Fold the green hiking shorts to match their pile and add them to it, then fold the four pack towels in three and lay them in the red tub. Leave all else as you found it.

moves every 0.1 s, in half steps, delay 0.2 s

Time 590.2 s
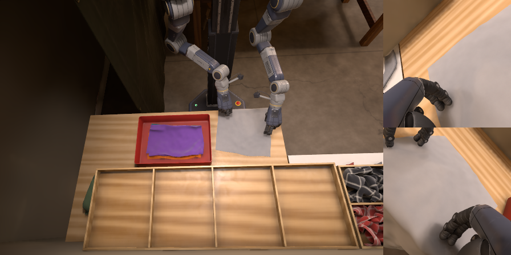C566 R533776401497599510526511404032t515523624i524571625m507570626r490540566l478539559e466716470 L588779375500600498510502599060t515491624i524416626m506416626r490459566l479461559e576716476

Lm500500499
hold
Lt499498500
hold
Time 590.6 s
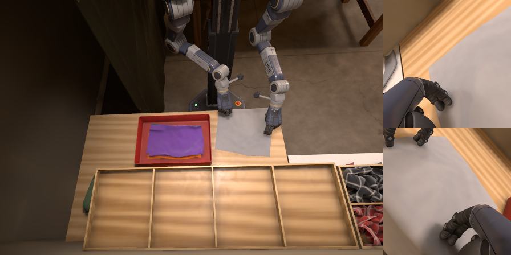C566 R533776401497599510526511404032t515523624i524571625m507570626r490540566l478539559e466716470 L588779375500600498510502599060t515491624i524416626m506416625r490459566l479461559e576716476

Lm500500501
hold
hold
hold
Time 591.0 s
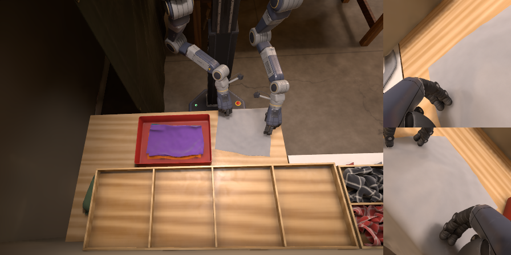C566 R533776401497599510526511404032t515523624i524571625m507570626r490540566l478539559e466716470 L588779375500600498510502599060t515491624i524416626m506416625r490459566l479461559e576716476

hold
hold
hold
Lm500499500
